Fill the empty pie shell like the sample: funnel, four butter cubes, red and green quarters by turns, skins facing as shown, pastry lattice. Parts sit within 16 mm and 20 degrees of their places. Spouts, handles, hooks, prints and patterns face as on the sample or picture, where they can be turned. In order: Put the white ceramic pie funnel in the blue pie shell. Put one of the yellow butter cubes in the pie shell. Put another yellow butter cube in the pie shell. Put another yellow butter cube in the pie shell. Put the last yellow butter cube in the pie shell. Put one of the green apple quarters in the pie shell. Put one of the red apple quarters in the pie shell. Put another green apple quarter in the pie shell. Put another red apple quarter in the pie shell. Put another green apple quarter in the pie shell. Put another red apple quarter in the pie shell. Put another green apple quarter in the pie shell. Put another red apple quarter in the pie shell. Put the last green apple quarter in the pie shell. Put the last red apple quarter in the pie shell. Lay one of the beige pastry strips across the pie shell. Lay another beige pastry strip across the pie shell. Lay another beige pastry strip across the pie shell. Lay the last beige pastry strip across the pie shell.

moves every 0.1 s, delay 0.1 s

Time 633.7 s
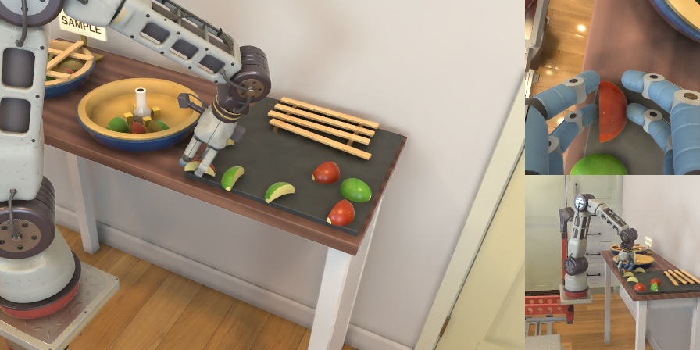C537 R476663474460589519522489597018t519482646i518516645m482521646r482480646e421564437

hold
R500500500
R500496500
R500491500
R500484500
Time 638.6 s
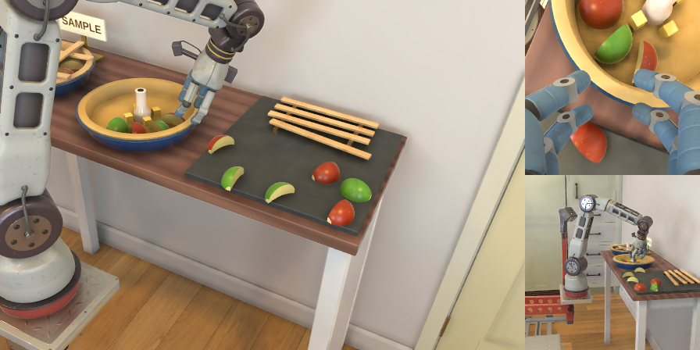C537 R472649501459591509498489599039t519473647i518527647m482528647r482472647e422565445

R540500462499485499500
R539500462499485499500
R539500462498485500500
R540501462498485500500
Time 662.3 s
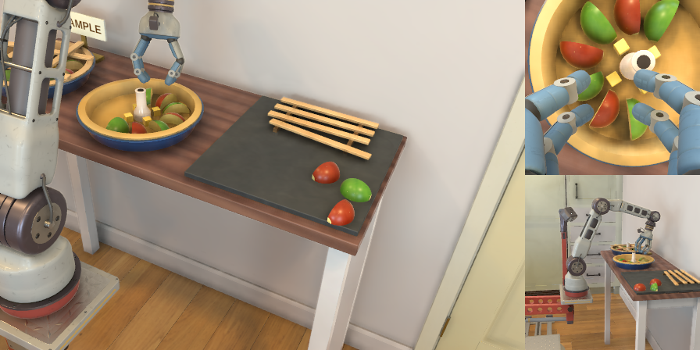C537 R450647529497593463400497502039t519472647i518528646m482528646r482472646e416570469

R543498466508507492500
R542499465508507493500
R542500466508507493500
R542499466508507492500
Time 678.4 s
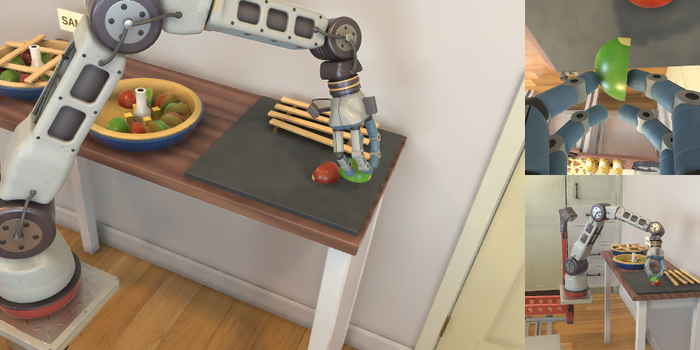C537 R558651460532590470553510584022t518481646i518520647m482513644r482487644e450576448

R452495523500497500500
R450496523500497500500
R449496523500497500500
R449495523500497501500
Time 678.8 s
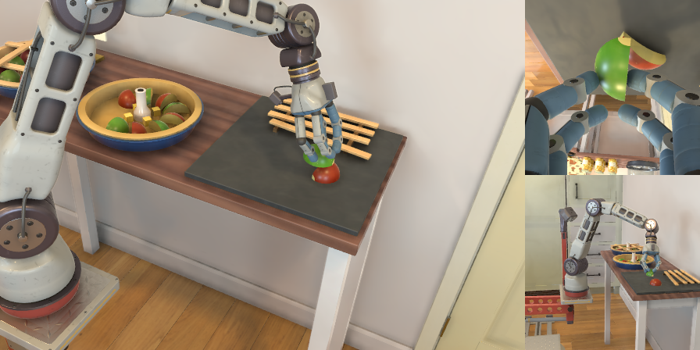C537 R539649469534589471549510587022t518481646i518520647m482513644r482487644e435569447

R450495523500498501500
R450495523500498501500
R450496524500497501500
R450496523500497500500
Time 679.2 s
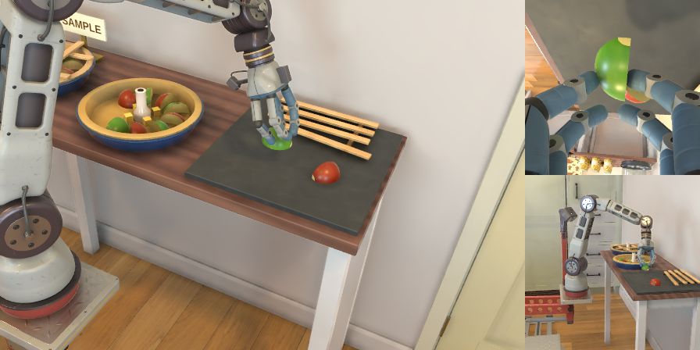C537 R517647480535589472546510588022t518481646i518520647m482513644r482487644e421565445

R450496523501497500500
R449495523501497501500
R449495524500497501500
R450495523500498501500
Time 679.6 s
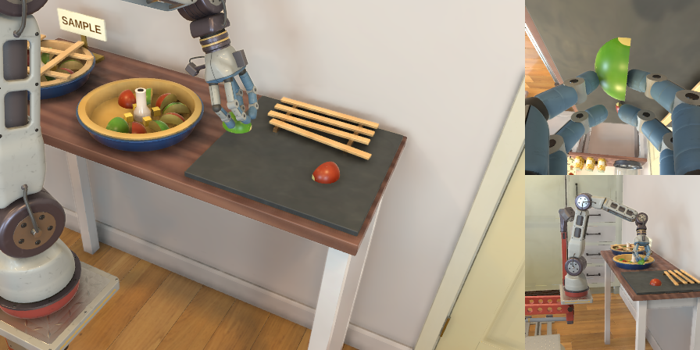C537 R496645491537589474542509590022t518481646i518520647m482513644r482487644e410563441

R450496523500498501500
R450495524500497501500
R450495524500497501500
R449496523501497501500
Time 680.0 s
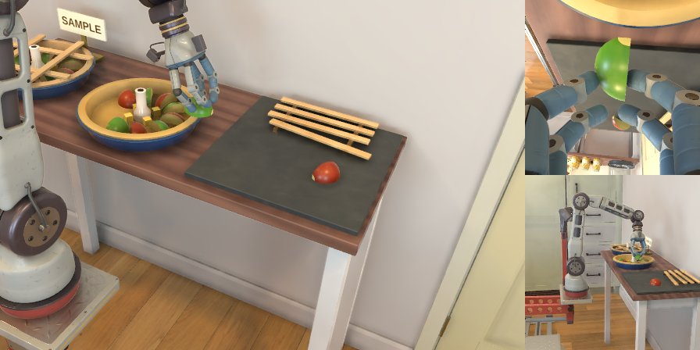C537 R474643501538589475538510592022t518481646i518520647m482513644r482487644e405562438

R449496524
R450495524500498501500
R450496524500497501500
R449496524500497501500
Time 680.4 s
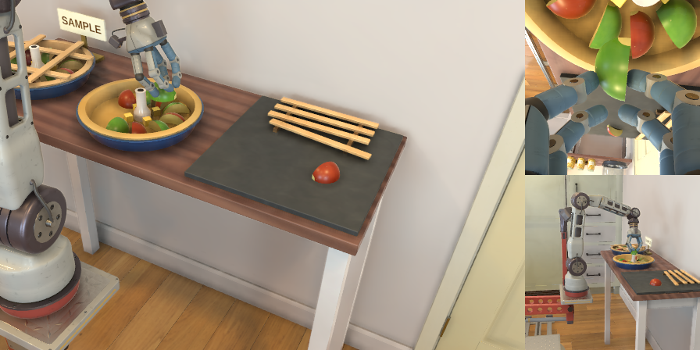C537 R453641512539589476534510593022t518481646i518520647m482513644r482487644e403562439

R449498524500497501500
R451501524500497501500
R459509520500498501500
R470517516
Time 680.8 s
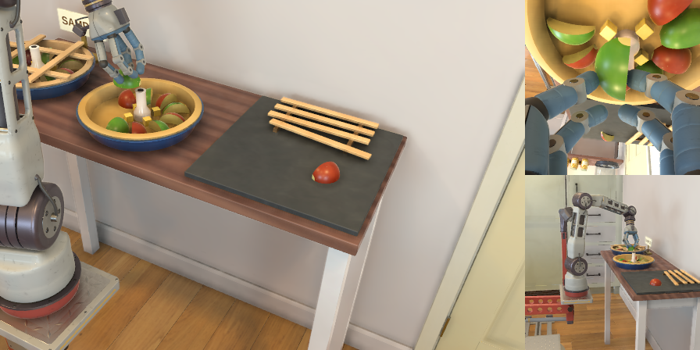C537 R432640522540589478530510595022t518481646i518520647m482513644r482487644e401563444

R483527509500499501500
R493535504
R499536501t500504499i500492497
R500532500t500503499i500494498
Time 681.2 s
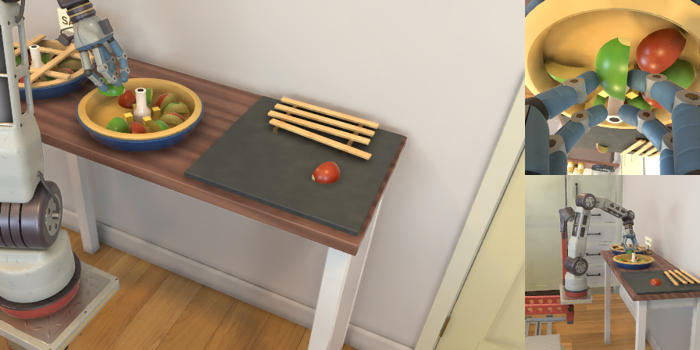C537 R423651527539589478528511595022t518481646i518520647m482513644r482487644e400564451

R500524500t500501500i500498500
R500515500t500500499i500501500
R501507500i500501500m500501500r500499500
R501503500t500499500i500501500m500502500r500498500
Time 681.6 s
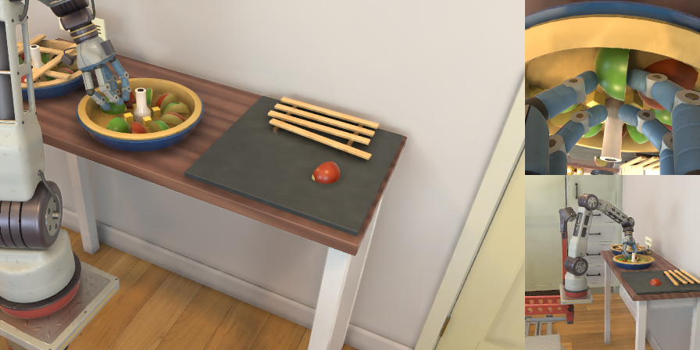C537 R423662527539589479528510595024t518480647i518520647m482513644r482487644e400565455

Ri500501500
Rt500496500i500503500m500504500r500496500
Rt500495500i500505500m500504500r500496500
Ri500504500
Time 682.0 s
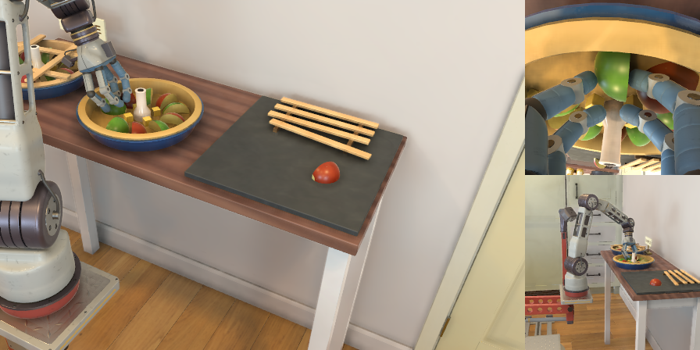C537 R423662527539590479528510595027t518479646i518522647m482515644r482485644e400565455

R500498500t500499500i500501500m500505501r500495501
R500491500m500506502r500494502
R499482500t500499500i500501500m500507502r500493502
R499469500t500497500i500502499m500507501r500493501
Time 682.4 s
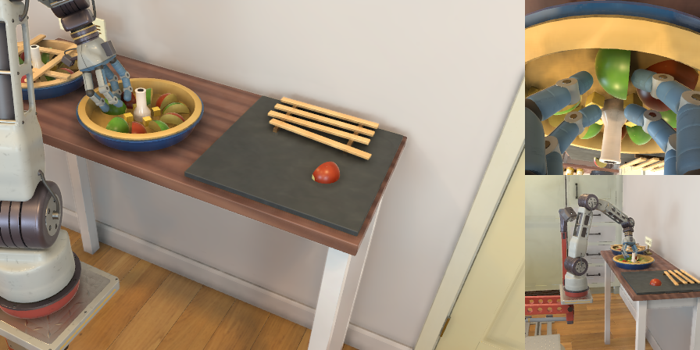C537 R423661527539590479528510595034t518475646i518525647m482520645r482480645e400565455

R501459500i500502500
R505461498500499500500
R512470495500498500500i500501500
R526480490500495500500
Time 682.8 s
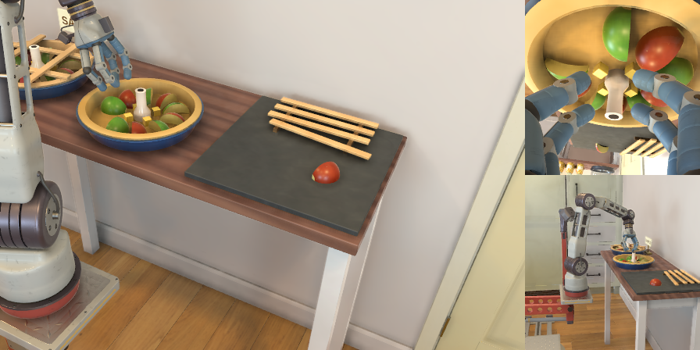C537 R424646527539590479528510596038t518472646i518527647m482527646r482473646e400563449

R540488485499493500500
R548495481499492500500
R551500480500491501500
R552503480500490501500
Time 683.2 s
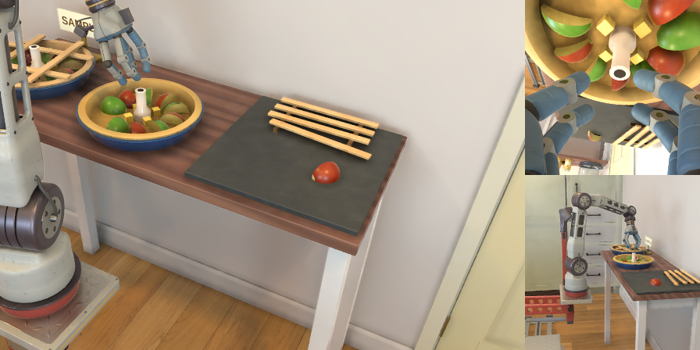C537 R439640520540590482519511598039t518472646i518527646m482527646r482473646e402562440

R553504480500490500500
R553504480500490499500
R552504480499490499500
R552504480499490500500
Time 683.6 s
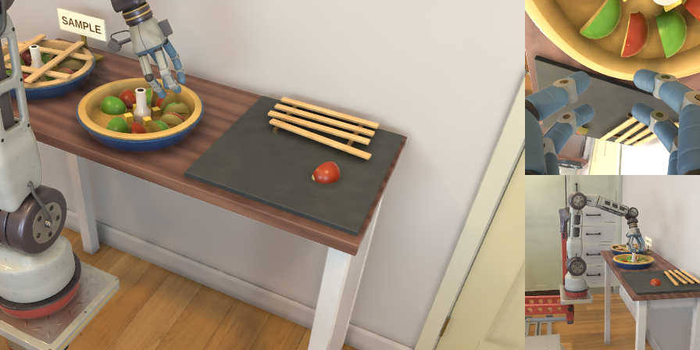C537 R461642511541591489504511599039t518472646i518527646m482527646r482473646e401562433

R552505480500491500500
R552504480500491499500
R553504481499490499500
R553504481499490499500
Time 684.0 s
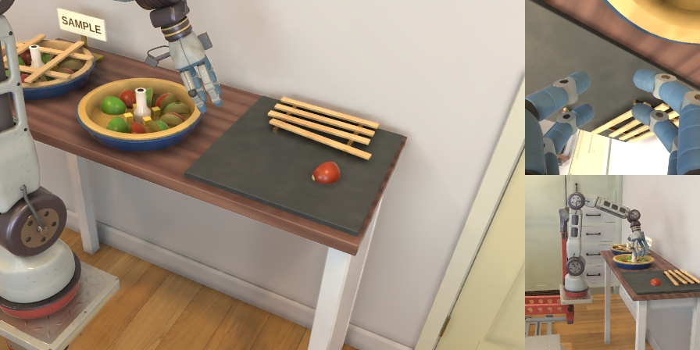C537 R483643502542591494490511599039t518472646i518527646m482527646r482473646e402562433

R553505480500490499500
R553504480500490499500
R553504481499491498500
R553504481499491498500
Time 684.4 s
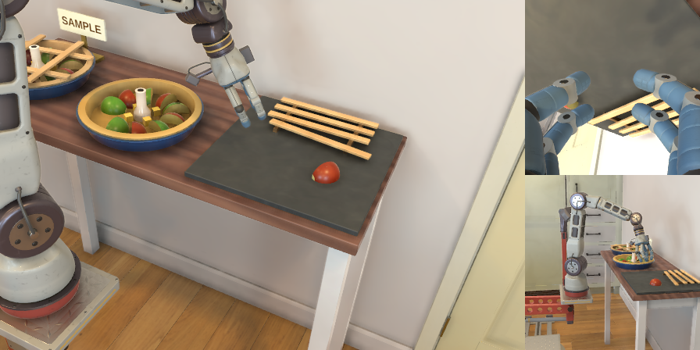C537 R506645493543591500475512596039t518472646i518527646m482527646r482473646e408562436

R552504480499490498500
R552505480499490498500
R552505481499491498500
R551506481499491498500
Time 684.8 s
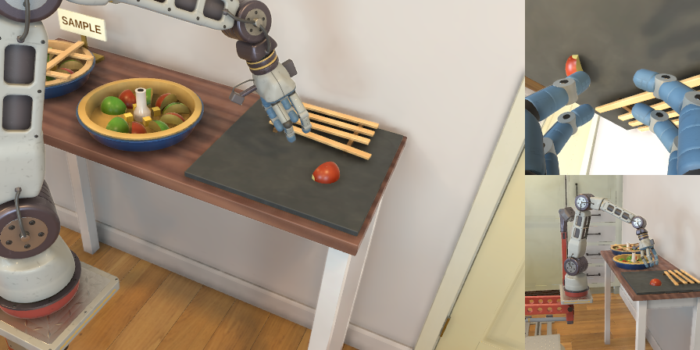C537 R528647484544590505462513592039t518472646i518527646m482527646r482473646e420564440

R547508482500492498500
R534511487500494499500
R520512492499496499500
R509507497
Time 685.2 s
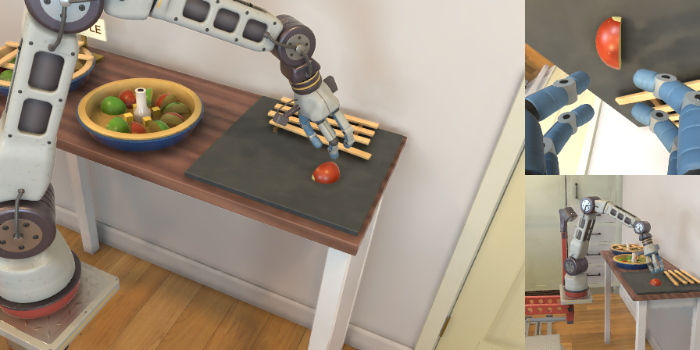C537 R547650476544589510452514587039t518472646i518527646m482527646r482473646e433568441

hold
R500500500
hold
R500501500
R499507500
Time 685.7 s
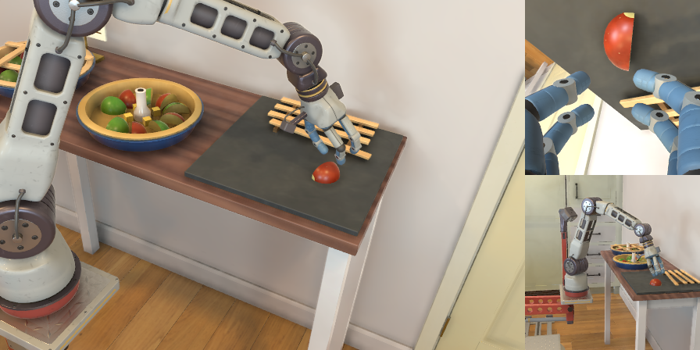C537 R549652475545589510451515586039t518472646i518527646m482527646r482473646e435568442

R499515500
R500519500
R500520500t500501500i500499500m500499500r500501500
R500516500t500505500i500495500m500496500r500505500
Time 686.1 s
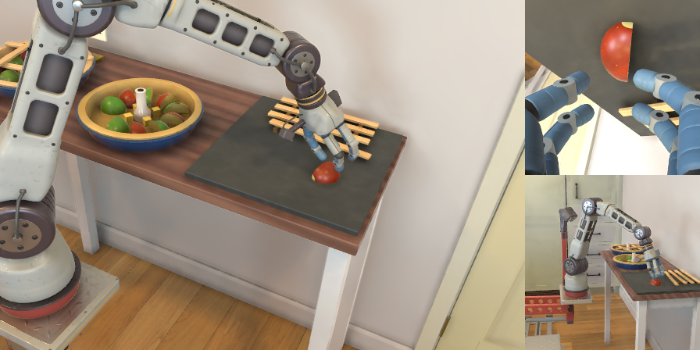C537 R549657475545589510451515586039t518472646i518527646m482527646r482473646e437569442

R500511500t500508500i500492500m500492500r500508500
R500506500t500510500i500489500m500489500r500511500
R500504500t500502499i500496499m500497499r500503499
Rt500504499i500493498m500494498r500506498
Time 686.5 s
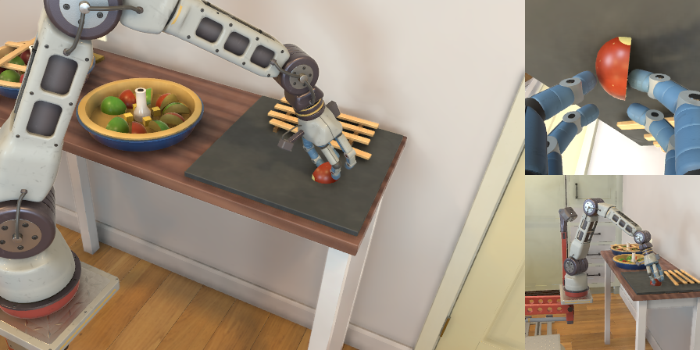C537 R549663475545589510451515586025t518480646i518521647m482521646r482480646e438570443

hold
R500501500t500505499i500493498m500495499r500505499
hold
hold
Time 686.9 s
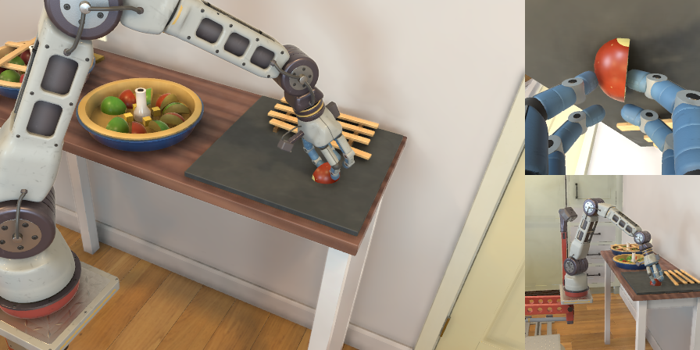C537 R549663475545589510451516586023t518480646i518519646m482515645r482485645e439570443

hold
R500497500
R500491500
R500484500
R500479500
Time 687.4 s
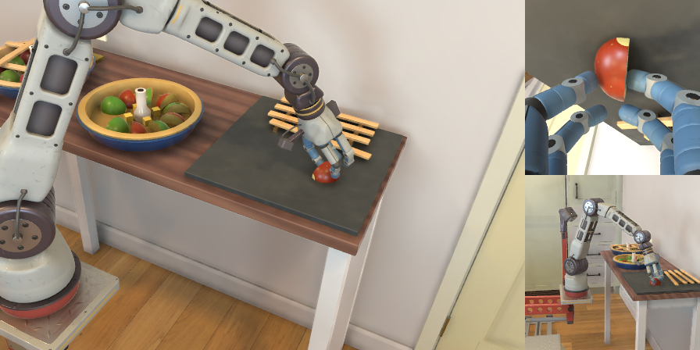C537 R549661475545589510451516586023t518480646i518519646m482514644r482487644e438569442

R500477500
R500479500
R500487500
R500495500
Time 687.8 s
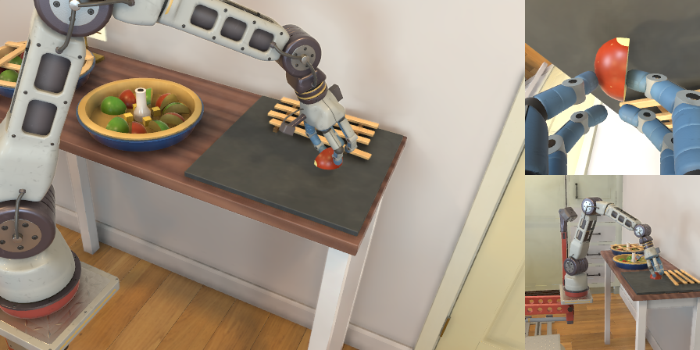C537 R549652475545589510451515586023t518480646i518519646m482514644r482487644e435568442

hold
hold
R492499503
R481498506
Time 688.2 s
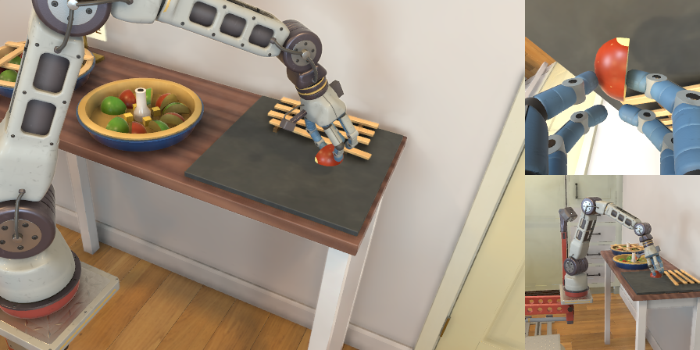C537 R549651475545589510451515586023t518480646i518519646m482514644r482487644e435568441

R466496510500501500500
R455496513500502500500
R448495515
R447495515500502500500
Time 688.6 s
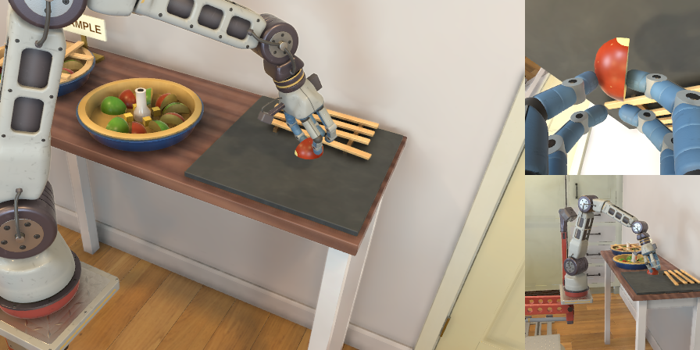C537 R536650480546588509452516586023t518480646i518519646m482514644r482487644e424565440

R446494516
R446495516500502501500
R446495516
R447495516501501501500
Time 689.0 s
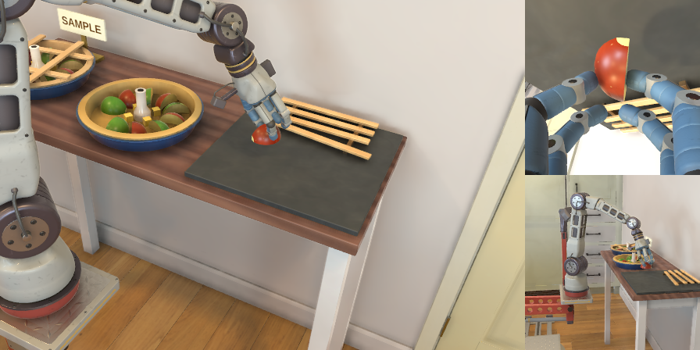C537 R513648487546588508455516588023t518480646i518519646m482514644r482487644e408562435

R446494516501502501500
R446494516500502501500
R446495516
R447495516500501501500
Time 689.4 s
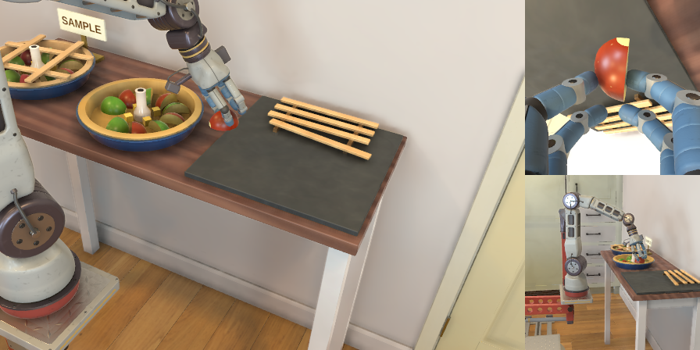C537 R490645495546588507457516589023t518480646i518519646m482514644r482487644e397562427

R447494516500502501500
R446495516500502501500
R446495517500502501500
R446495517
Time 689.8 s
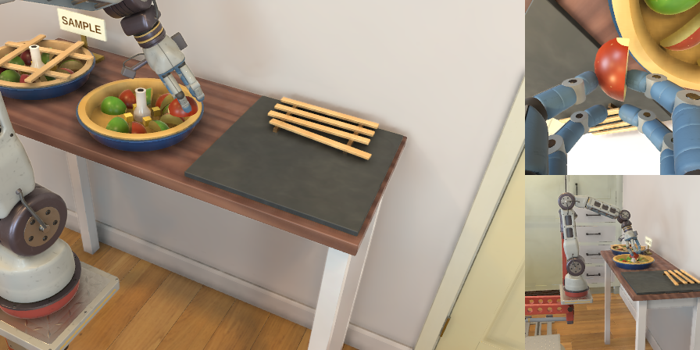C537 R467643502546588505459516590023t518480646i518519646m482514644r482487644e394563419

R446495517500501501500
R446495517500502501500
R446497517
R447500516500501501500
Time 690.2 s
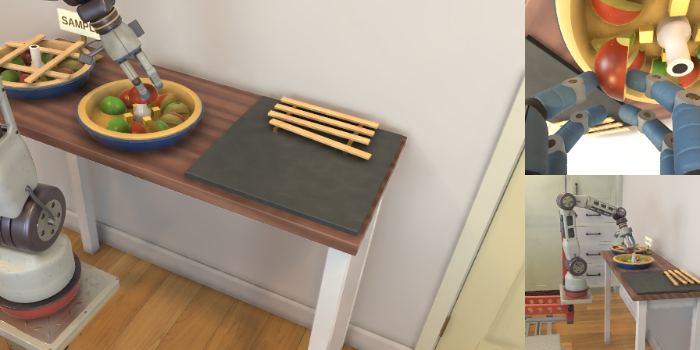C537 R444641509547588504462516591023t518480646i518519646m482514644r482487644e398563417

R455507514500501501500
R465516512500501501500
R479527507
R492535504
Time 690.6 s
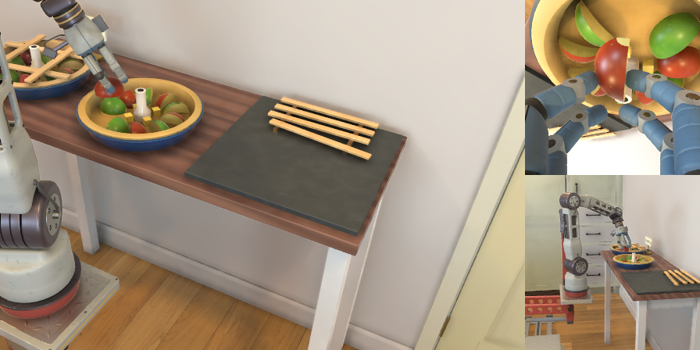C537 R425643515547588503463516592023t518480646i518519646m482514644r482487644e401562423

R498536501
R500533501500500501500i500496499
R500524500t500501500i500499500
R500515500t500499500i500501500
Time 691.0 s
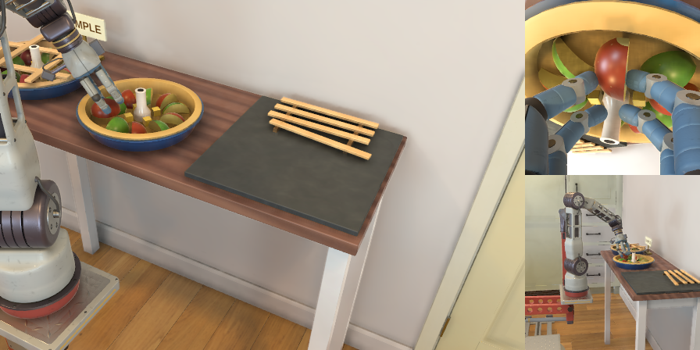C537 R423658516546589503464516592023t518480646i518519646m482514644r482487644e400562429

R500507500m500501500r500499500
R500503500t500499500i500501500m500502500r500498500
R500501500t500499500i500501500
Rt500497500i500503500m500504500r500496500
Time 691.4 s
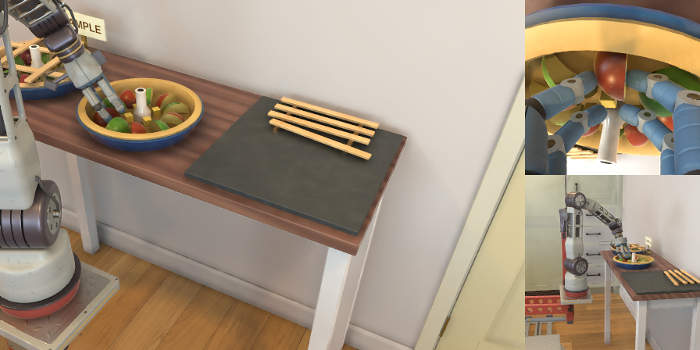C537 R423662516546589503464516592025t518479646i518521646m482515644r482486645e400562431

Rt500496500
Rt500497500m500504501r500496501
R500499500t500499500m500505501r500495501
R500492500i500501500m500505501r500494501
R500482500t500501500i500499500m500503501r500497501
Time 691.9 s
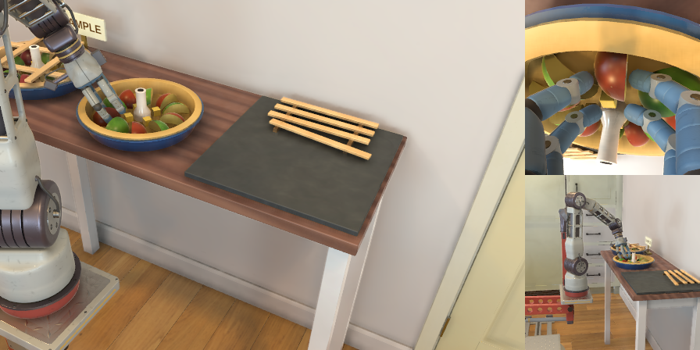C537 R423662516546589503464516592032t518475646i518523646m482520645r482480645e400562431

R500469500m500500501r500500501
R501460500t500504499i500494498m500494499r500506499
R504462499501501501500t500502501i500499501m500500501r500500501
R511471499501503501500t500503500i500497500m500498500r500503500
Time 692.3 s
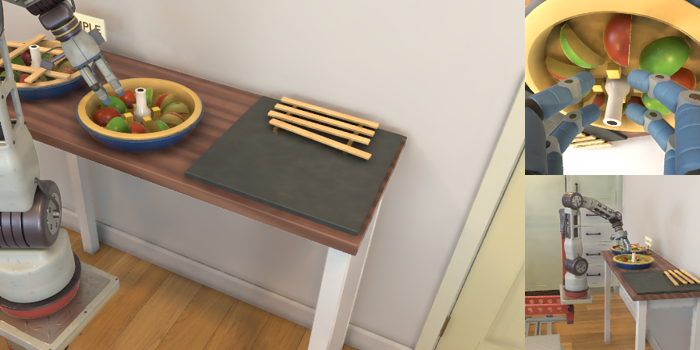C537 R424648516546589504463515592027t518478646i518521645m482519646r482481646e400562426

R526480499502506503500t500500501i500502501m500503501r500497501
R541488498503508505500
R551495497504510506500
R554502497504511506500
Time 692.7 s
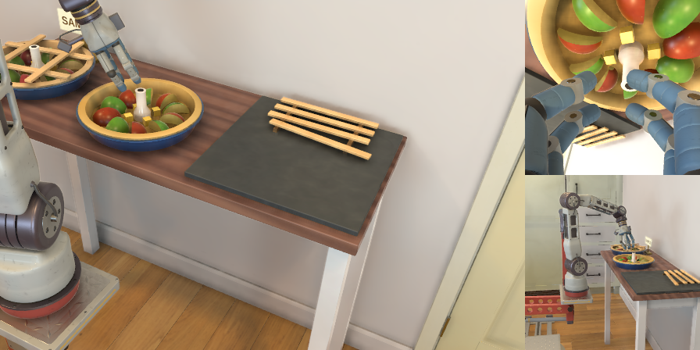C537 R436641515540591503472509595027t518478647i518521646m482521646r482479646e399562422

R555505497504511506500
R555505497504512506500
R556505497504512506500
R556505498503512506500
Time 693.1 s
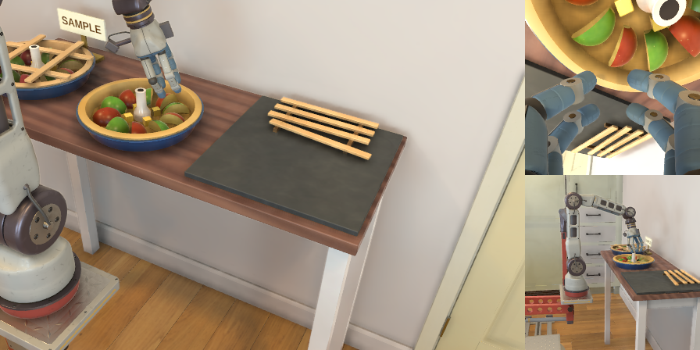C537 R460642513532595503488501599028t518478647i518522646m482522646r482479647e399562428

R555506498503512505500
R555506498503512505500
R555505497502512506500
R556505497502512506500
